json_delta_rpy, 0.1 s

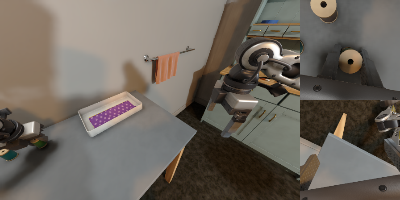R 330 -275 162, 0 0 -100, -97 23 0, 108. L 423 420 32, 36 13 -93, 35 -94 0, 30. Base. Camera 126 -12 422, 79 -11 -60, -14 -99 0

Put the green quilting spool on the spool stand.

{"left": {"position": {"x": 0.0, "y": 0.4, "z": 13.2}, "grip": 0.24}}
